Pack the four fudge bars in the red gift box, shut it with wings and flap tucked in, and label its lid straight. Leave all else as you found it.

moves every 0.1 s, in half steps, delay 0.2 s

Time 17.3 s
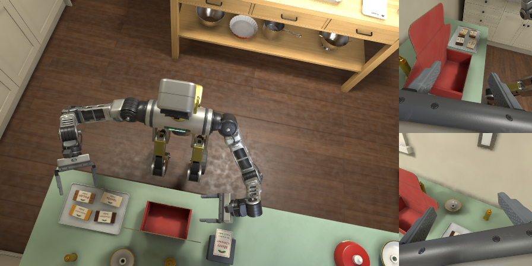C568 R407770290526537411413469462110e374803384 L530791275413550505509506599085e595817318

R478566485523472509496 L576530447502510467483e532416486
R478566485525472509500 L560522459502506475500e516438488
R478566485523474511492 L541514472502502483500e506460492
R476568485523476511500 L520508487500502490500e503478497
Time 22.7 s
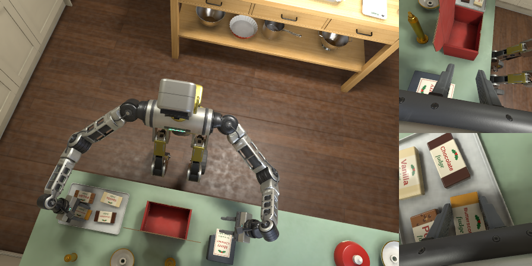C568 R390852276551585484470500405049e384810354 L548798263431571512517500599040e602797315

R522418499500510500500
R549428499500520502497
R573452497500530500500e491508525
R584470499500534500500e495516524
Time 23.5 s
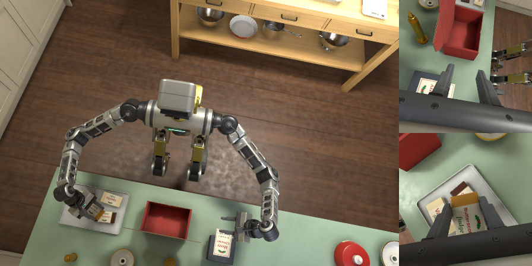C568 R413832275542585468441499419049e381809360 L548798263431571512517500599040e602797315

R586486498500536500500
R586486498500536498500
R586486498500536498500
R585488496502538500500
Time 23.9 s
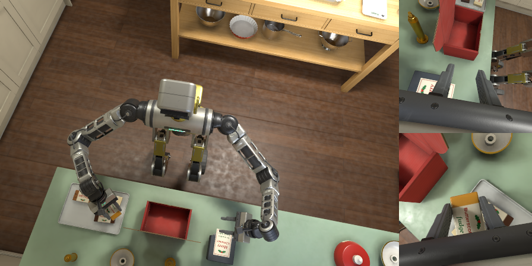C568 R432829275532585458421499439049e383812357 L548798263431571512517500599040e602797315

R588492491502538500500e560520430
R593494486500536500500e575520425
R594498482500536500500
R597502475500536500500e583496425
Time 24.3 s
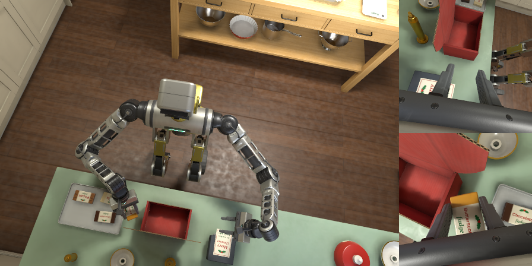C568 R452827273519585451407500463049e392815344 L548797263431571512517500599040e602797315

R598506471500536500500e577470426
R595506467500534500500e574450429
R593508468500532498500e577444436
R593510468500532498500e586442445
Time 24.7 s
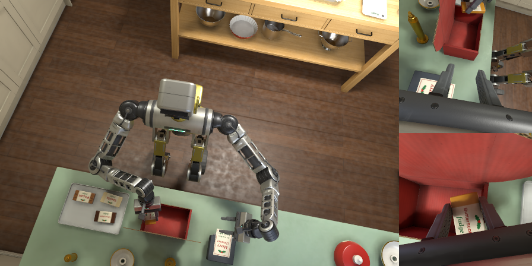C568 R476828267503585447400499493049e415811324 L548798263431571512517500599040e602797315

R587508469500530498500e588440455
R566506476500522500500e569448469
R539504484502514500500e548474485
R519502493501508498500e523492494
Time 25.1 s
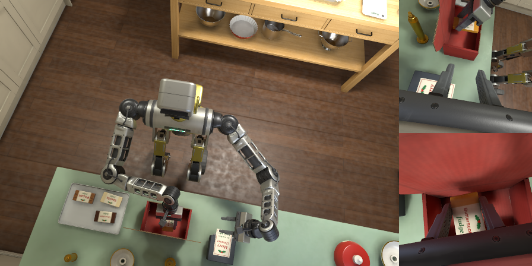C568 R493829260493584447401500513049e429801315 L548798263431571512517500599040e602797315

hold
hold
hold
R500512498
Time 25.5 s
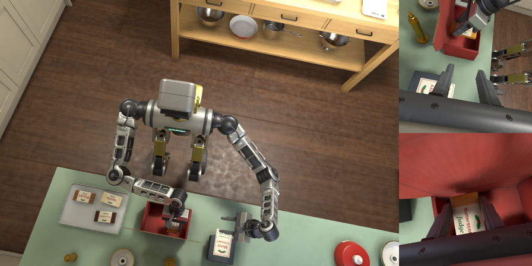C568 R497830259491585448402500518049e436797313 L548798263431571512517500599040e602797315

R500528498
R497554497
R497572495
R497576495
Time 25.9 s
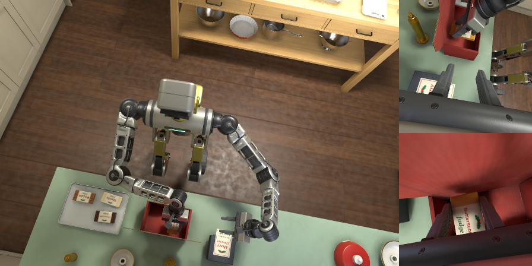C568 R497834259491585448402500518049e436799313 L548798263431571512517500599040e602797315

R499570496
R500552500
R500532502
R500514500
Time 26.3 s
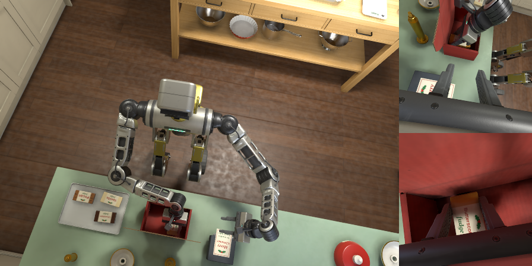C568 R496850258491585448402500518049e435806315 L548798263431571512517500599040e602797315

hold
R500500500
hold
R500500500500500500512
hold
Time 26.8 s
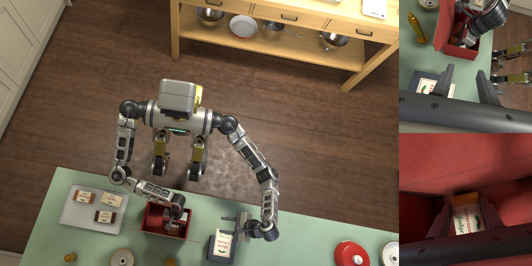C568 R496853258491585448402500518049e435808316 L548798263431571512517500599040e602797315

hold
hold
R500498502
R500484502
R500466502
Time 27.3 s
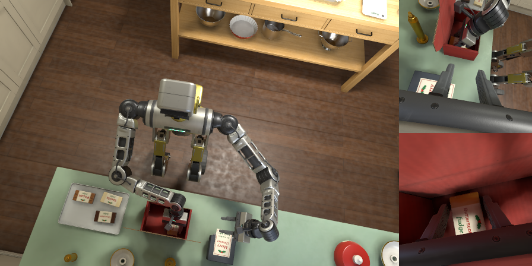C568 R496853258491585448402500518061e435808316 L548798263431571512517500599040e602797315

R501438504
R500414508
R491404512500504500500
R475410514500508500505
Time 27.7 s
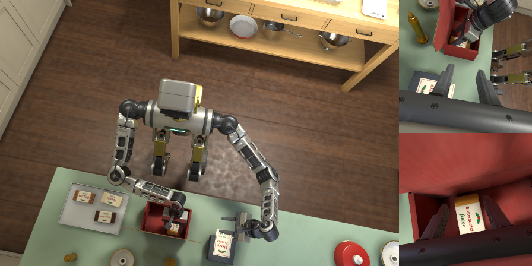C568 R496840259491585448402500518061e435803314 L548798263431571512517500599040e602797315

R443440522500518500500e458452498
R415470530500530500500e433446505
R399490532500534500500e427454513
R397498533502534501504e428454519
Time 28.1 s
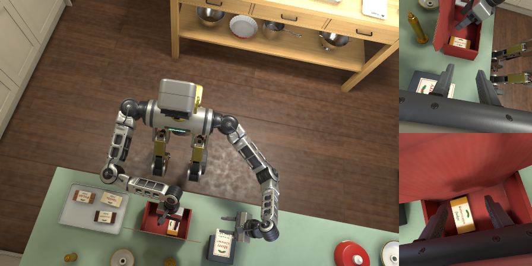C568 R487826263486585449404501528066e430795313 L548798263431571512517500599040e602797315

R397500533502536501500e430454525
R397502535500536500500e431458531
R399506534500536500500e436468534 Le502498501
R401506532502536500500e443474536 L500502500
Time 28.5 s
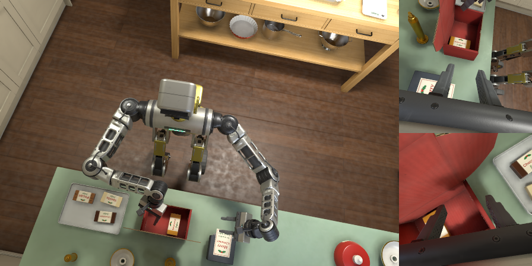C568 R462826271471585455416500555070e410782319 L548797263431571512517500599040e602797315

R404508529502536500500e449478537
R408510528500536500500e451488538
R412514529500536502500
R414514527500536502500
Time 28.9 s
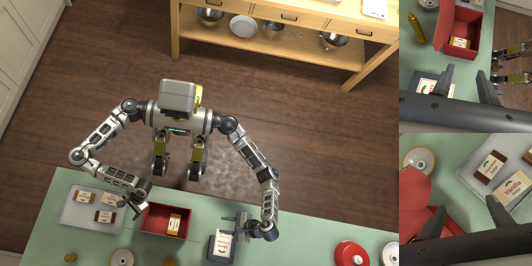C568 R440827278460585465435501576070e397778328 L548798263431571512517500599040e603797315

R414516527500536500500
R414516527500536500500
R416516528502536500500
R418518528502534500500
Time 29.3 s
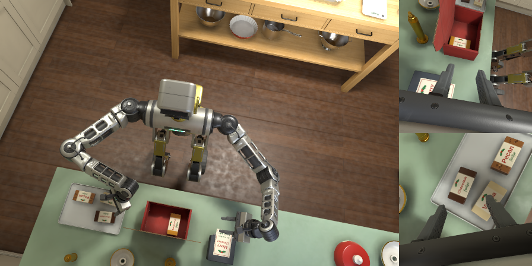C568 R421831284452585477458501591070e388781337 L548798263431571512517500599040e603797315

R418518526500534502500
R416516526500536502500
R416516528500536500500e475500541
R418516528500536500500
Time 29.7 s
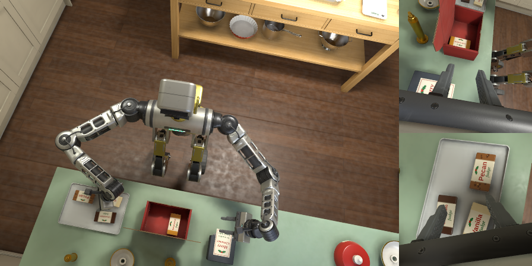C568 R403835290448585492484500599070e381783347 L548798263431571512517500599040e603797315

R422516527500534500500
R427516523500532500500
R444510517500524500500
R466506512500514500500
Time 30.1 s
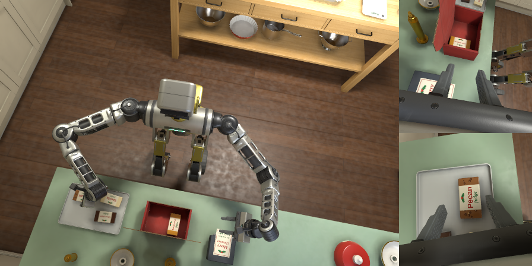C568 R385838296448585506511500599070e377783355 L548798263431571512517500599040e603797315

R483502506500506502500
hold
hold
hold
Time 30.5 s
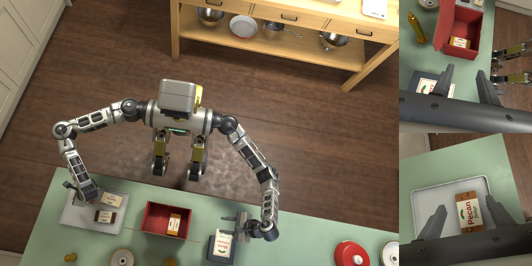C568 R380839298448585509517500598070e376784357 L548798263431571512517500599040e603797315

R496512499
R488528501500500500497
R482546502
R482556502
R490550500
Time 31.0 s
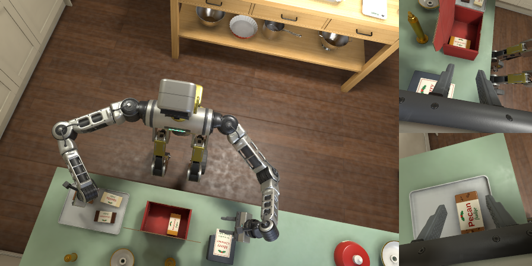C568 R379842298448585510517500599067e376785357 L548798263431571512517500599040e603797315

R496534499
R500516500
hold
hold
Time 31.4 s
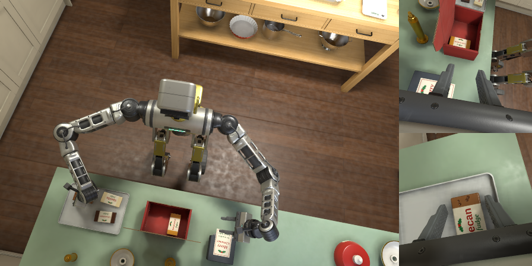C568 R376852298448585510517500598067e376788357 L548798263431571512517500599040e603797315

R500500500500498500497
hold
R500500500500500500497
hold
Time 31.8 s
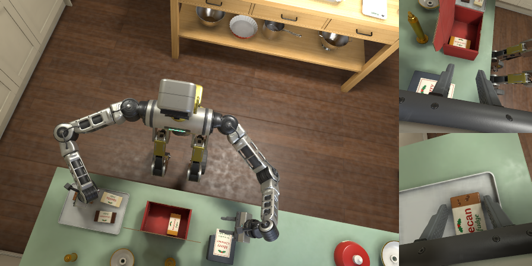C568 R376853298448585509516500599064e376788357 L548798263431571512517500599040e603797315

R500500500500500500497
hold
R500500500500500500497
hold
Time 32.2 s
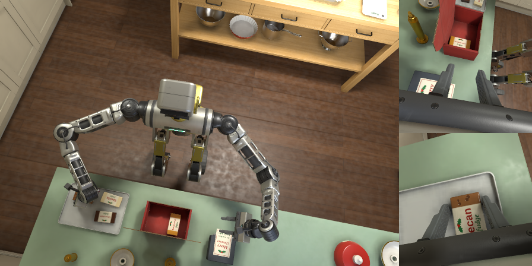C568 R376853298448585509516500599058e376788357 L548798263431571512517500599040e603797315

R500500500500500500497
hold
R500500500500500500497
hold
